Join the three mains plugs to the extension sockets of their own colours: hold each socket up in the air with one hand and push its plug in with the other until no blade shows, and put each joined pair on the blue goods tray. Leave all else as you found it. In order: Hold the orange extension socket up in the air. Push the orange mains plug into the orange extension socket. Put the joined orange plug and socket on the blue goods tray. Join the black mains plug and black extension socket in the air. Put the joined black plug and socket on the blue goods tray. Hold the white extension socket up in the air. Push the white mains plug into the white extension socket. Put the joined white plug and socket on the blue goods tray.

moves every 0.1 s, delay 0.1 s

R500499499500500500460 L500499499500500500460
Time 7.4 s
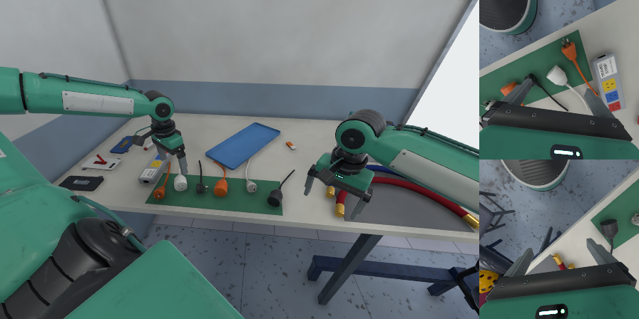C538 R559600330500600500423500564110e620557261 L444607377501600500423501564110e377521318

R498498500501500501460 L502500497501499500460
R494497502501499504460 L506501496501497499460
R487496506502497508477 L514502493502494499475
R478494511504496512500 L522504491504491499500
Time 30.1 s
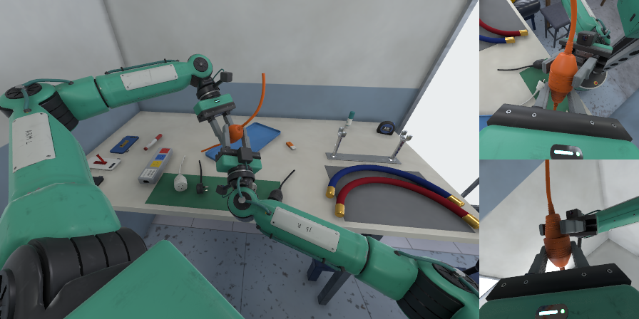C538 R497565370489457589411465472054e584595276 L493577370542577452425499434034e393542345

hold
hold
R501499498 L500498499
R501499495 L499499503
R503499491 L497500509e505501504
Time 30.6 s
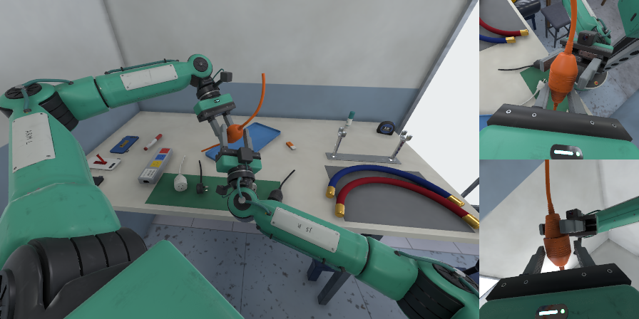C538 R497565370489457590411464472059e584595276 L492577371542577452425499433034e393542345

R505500487498500500500 L494504518502501501500
R508502486495500500500 L491509526505503503500
R510507490491500500500e514497495 L490517533510505506500
R512513495486500500500e514494496 L489525538514506508500
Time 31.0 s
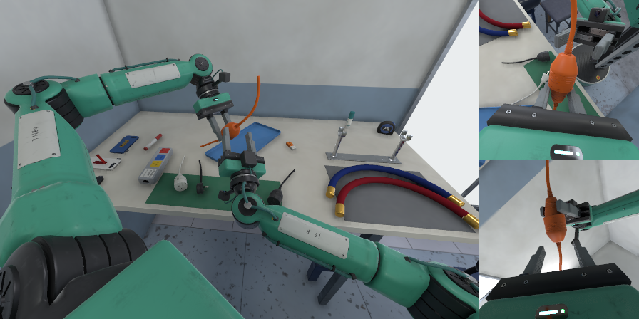C538 R500567365489464593411462474059e589596273 L489581382537582456423501437034e397540347

R512517499483500500500e513492497 L489530541516507509500
R511519500481500500500e512491498 L488531542516508509500
R511519500481500500500e511488499 L489529541516508509500
R513519500480500500500 L489529542517508509500
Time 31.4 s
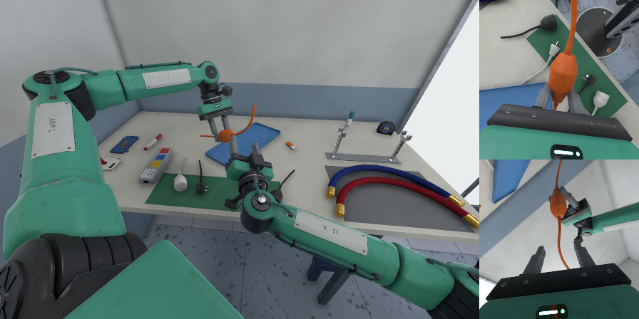C538 R505575366489490599411457485059e595592272 L484595400522594472416503446034e405537351

R512519499480500499500 L488529542517508510500e523490510
R513519499480500499500 L488529543517507510500e524491510
R513519499481500500500 L489528543517507509500e524494510
R512519499481500500500 L489528542516508509500e527493510
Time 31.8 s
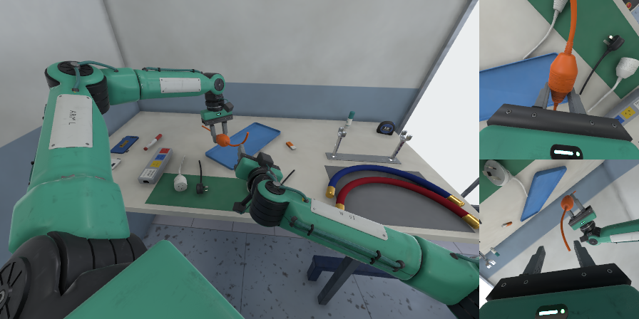C538 R511584366489519598411455498059e599585272 L479608419506600493410503456034e414534355

R511520499480500499500 L490529537515507508500e525497510
R512519498480501499500 L492531529512506506500e522503510
R513519497480501500500 L495533516507504503500e520503508
R512518497480500500500 L498531506504501501500e517505508
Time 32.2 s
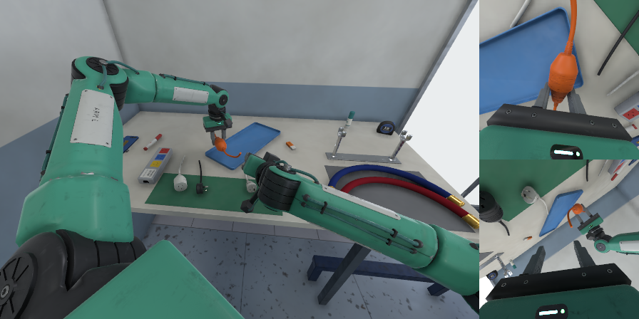C538 R516593365489546588411457512059e602579272 L476622432497600509407501464034e423533359

R513518497480500500500 L500522500e512505506
R512518496481500500500 L500511498e507505504
R512518496481500500500 L501503498
R512517496480500499500
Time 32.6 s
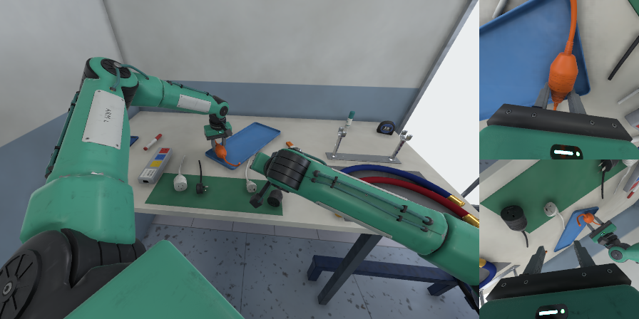C538 R521601365489569571411462524059e602575273 L476629432497599511407501464034e425534360

R512517496480500499500 L500498498
R513518496480500500500
R513518496480500500500
R512517495481500500500
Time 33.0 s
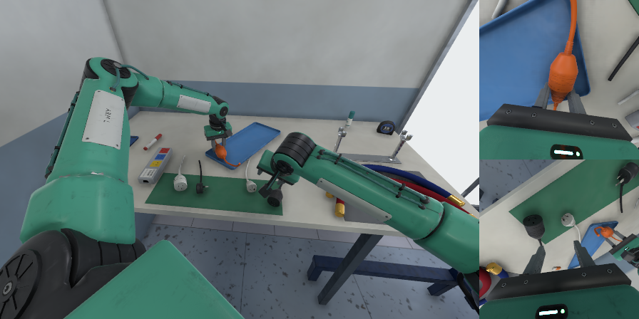C538 R526609364489587548411471534059e599573275 L476629432497599511407501464034e425534360

R512516495482501499500
R512514495483501499500
R508510496486500500500
R505506497491500500500
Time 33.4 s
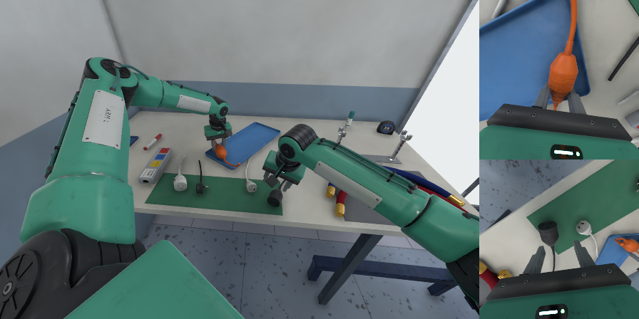C538 R531615362490596525411480540059e595573277 L476629432497599511407501464034e425534360

hold
R501499498
R500499498500500500500
hold
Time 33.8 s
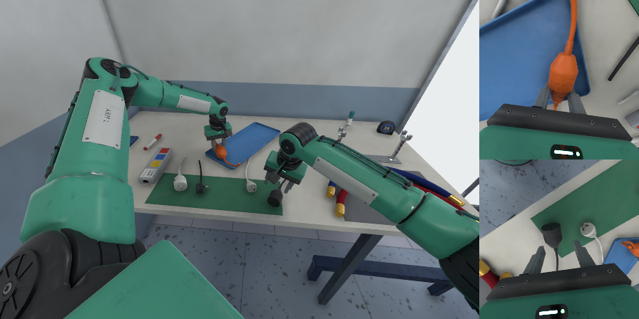C538 R531616362490597522411482541059e594573277 L476629432497599511407501464034e425534360

L500499499500500500516
hold
hold
hold
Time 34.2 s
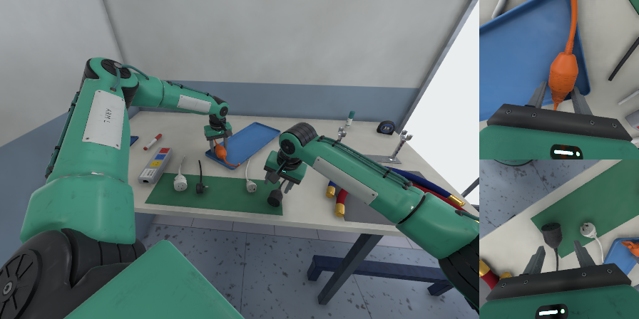C538 R531616362490597522411482541059e594574277 L476629432497599511407501464050e425534360

L500497498
R501499498498500500500 L500491498
R501499497495500500500 L500484497
R500499497491500500500 L499475497499499499500
R500499496488500499500 L496469497499497497497
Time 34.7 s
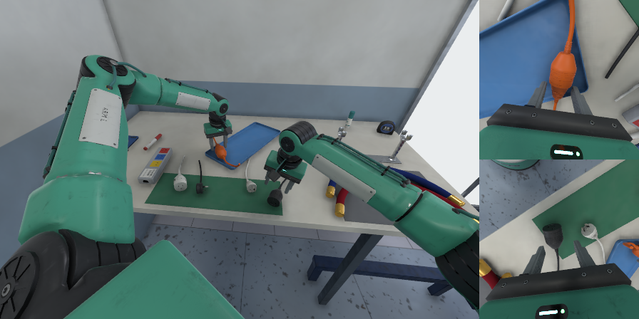C538 R531616361490598514411485542059e591573279 L476623432498599510407501463050e423532359

R500499495486500499500 L491474499497494493500
R500499495486500500500 L486482502496491490500
R500499496490500500500 L483489504495489488500
R500498497494500500500 L482491504495488487500
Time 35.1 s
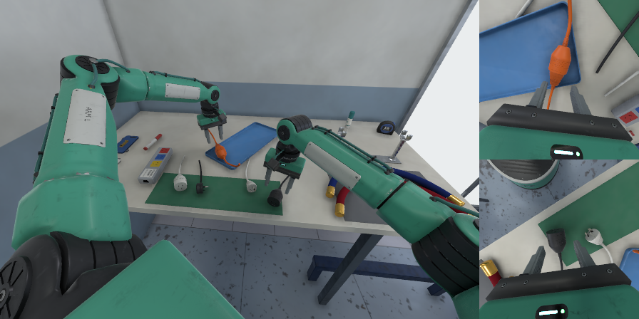C538 R531616360490599496411493544059e583571282 L471615433510599505413511452047e415533355

R501498497497500500500 L482492501496487487500
L483491498497486487500
L483492495497486487500
L484493493498485488500
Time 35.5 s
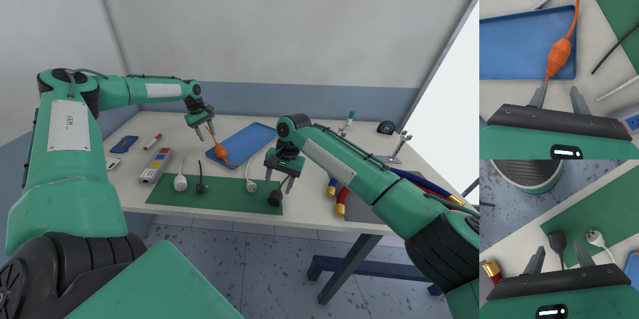C538 R531616360490599493411494544059e582571283 L463612433529596504428524435047e403539351

L485495488500484490500
L487495483501483491500
L490496477501483493500
L493497472502483495500
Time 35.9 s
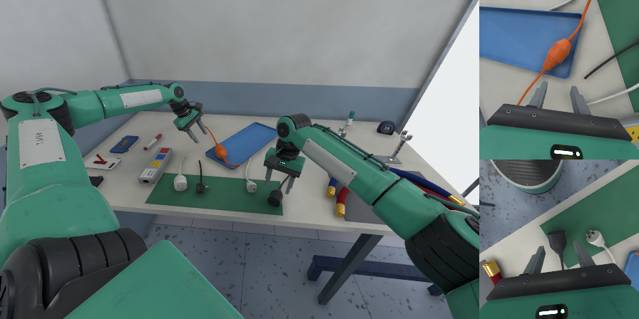C538 R532616360490599493411494544059e582571283 L457610427539591513450533420047e387550340

R500499499 L496499466503482497500
L499500461503482499500e477557470
L501501456503481502500e484544473
L503502452502481505500
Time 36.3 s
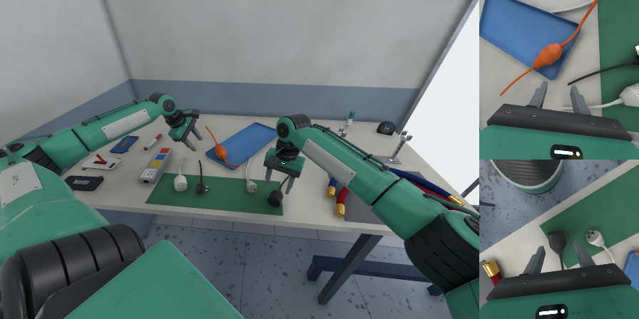C538 R532617360490599493411495544059e582571283 L456611411535590527474537411047e376575327

L505503450501482507500
L507504448499483508500
L508506445497484509500
L509506444496485509500
